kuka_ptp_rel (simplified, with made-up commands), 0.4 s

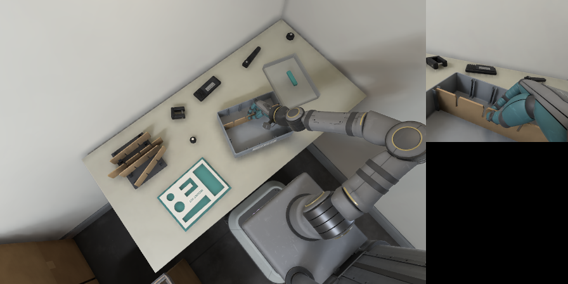R joints 91 53 63 130 22 -9 -42, 462 -102 54, 23 46 -86, 92 -39 3, 0, tips 13 35 105, 14 46 105, 5 37 54. Torso joints 536. Base. Camera 218 245 992, 26 -17 -95, -62 -78 -3

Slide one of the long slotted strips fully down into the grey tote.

PTP_REL {A1 -0.68, A2 2.23, A3 -1.16, A4 -0.41, A5 -1.22, A6 -1.22, A7 -0.58}
GRIP(0.5)
